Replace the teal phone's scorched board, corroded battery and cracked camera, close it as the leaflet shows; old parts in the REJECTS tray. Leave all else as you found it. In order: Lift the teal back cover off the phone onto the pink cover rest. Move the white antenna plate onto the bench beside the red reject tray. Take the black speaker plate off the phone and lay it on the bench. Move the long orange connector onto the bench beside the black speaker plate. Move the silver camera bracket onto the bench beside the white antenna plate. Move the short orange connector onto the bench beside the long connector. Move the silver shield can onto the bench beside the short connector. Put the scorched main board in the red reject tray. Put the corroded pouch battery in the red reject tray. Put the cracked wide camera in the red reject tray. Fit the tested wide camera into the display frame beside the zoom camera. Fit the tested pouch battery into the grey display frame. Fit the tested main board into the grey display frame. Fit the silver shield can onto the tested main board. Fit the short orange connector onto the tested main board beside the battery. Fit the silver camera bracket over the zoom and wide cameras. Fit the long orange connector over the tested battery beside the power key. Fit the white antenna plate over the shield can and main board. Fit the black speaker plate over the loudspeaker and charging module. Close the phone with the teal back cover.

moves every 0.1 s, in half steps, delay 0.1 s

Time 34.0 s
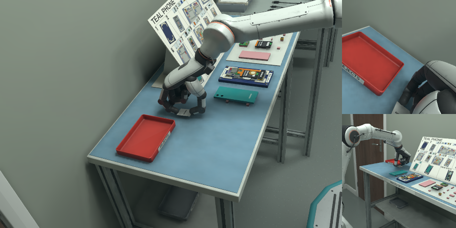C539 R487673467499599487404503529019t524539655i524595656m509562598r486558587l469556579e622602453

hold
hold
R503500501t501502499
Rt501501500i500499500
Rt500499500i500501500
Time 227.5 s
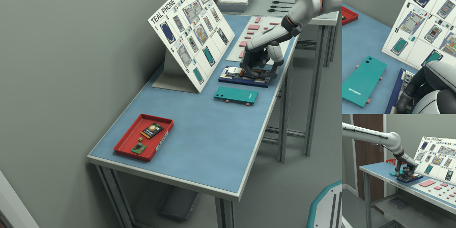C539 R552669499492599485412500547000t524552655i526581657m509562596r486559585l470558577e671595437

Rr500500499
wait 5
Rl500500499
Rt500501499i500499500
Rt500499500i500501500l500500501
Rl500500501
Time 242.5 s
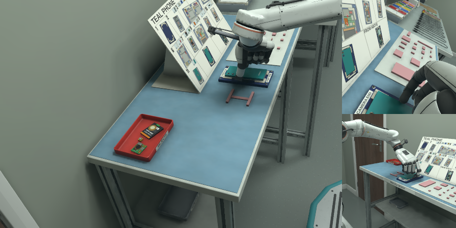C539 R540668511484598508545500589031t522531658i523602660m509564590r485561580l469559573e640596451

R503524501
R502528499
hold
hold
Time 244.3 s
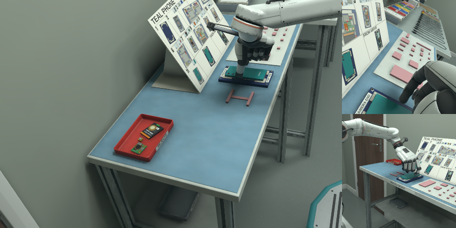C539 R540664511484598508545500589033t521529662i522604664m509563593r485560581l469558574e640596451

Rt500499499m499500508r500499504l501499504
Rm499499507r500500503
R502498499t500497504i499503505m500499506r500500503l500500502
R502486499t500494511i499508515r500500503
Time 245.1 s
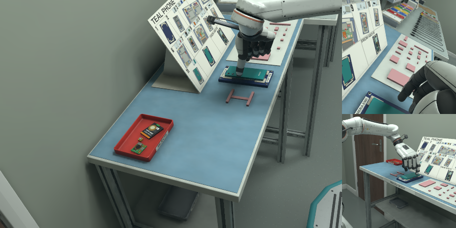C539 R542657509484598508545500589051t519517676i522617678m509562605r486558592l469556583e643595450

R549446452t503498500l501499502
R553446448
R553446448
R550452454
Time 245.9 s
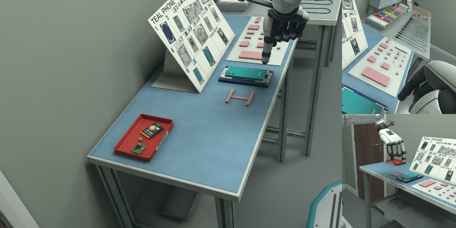C539 R560637491483598508545500590053t522516677i522617678m509562606r486557594l470555585e662594446

R504498498499502498500
R501500502
hold
hold
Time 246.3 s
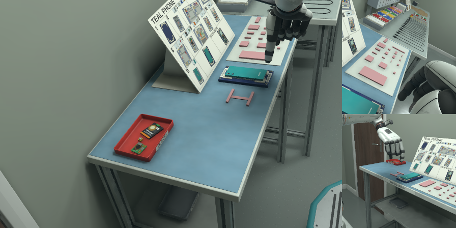C539 R561636490484598508545500589053t522516677i522617678m509562606r486557594l470555585e661594446

hold
hold
hold
hold
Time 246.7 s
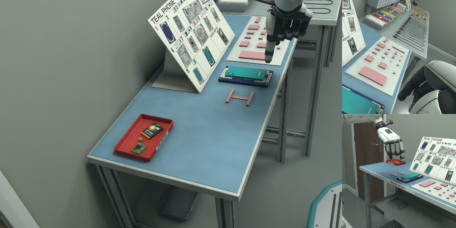C539 R561636490484598508545500589053t522516677i522617678m509562606r486557594l470555585e661594446

hold
hold
hold
hold
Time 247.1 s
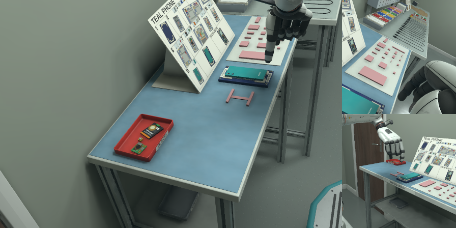C539 R561636490484598508545500589053t522516677i522617678m509562606r486557594l470555585e661594446

done
